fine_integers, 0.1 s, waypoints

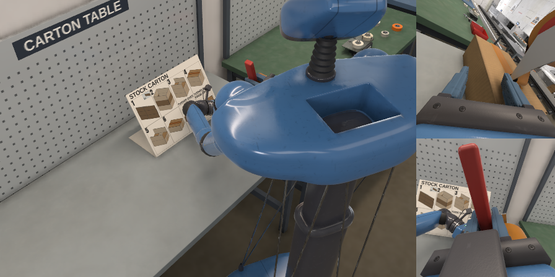R 551 -53 304, 88 48 1, 45 -83 34, 26. L 643 -28 104, 6 -98 -21, -89 -15 43, 67. Base. Camera -787 612 1348, 69 -24 -68, -35 -94 -2
55079,-5267,30381,-19457,-8786,-21564,2622,64269,-2842,10435,16103,-9448,8347,6695,0,0,0

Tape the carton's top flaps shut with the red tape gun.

52783,-477,28711,-19459,-10545,-22147,37,64173,-2912,9171,16374,-9749,8336,6584,5,-7,-2
